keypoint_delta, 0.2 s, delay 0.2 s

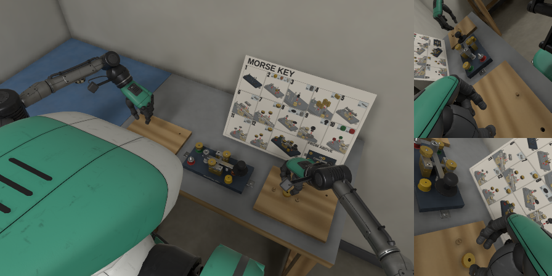R 254 774 467, 0 100 0, -22 0 97, 33, tips 15 23 124, 23 71 125, 6 71 125, -10 40 66, -21 39 59. L -224 756 721, -1 100 0, -87 0 50, 15, tips 15 -25 124, 15 -68 126, 6 -43 74, -10 -40 66, -21 -39 59. Base. Camera 849, 0 77 64, 100 -1 0

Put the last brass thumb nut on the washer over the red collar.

R501501499502501496500501505t500500500i500500500m500500500r500500500l500500500 L500500500504500498496500502t500500500i500500500m500500500r500500499l500500500
